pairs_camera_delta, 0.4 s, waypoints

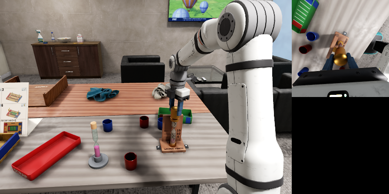R 136 63 835, 0 91 42, 55 35 -76, 41. Camera 620, 1 -91 -42

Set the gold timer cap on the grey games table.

position x=+0 y=-2 z=-1 rotation rx=+0.2 ry=-43.6 rz=-20.1 grip=-10
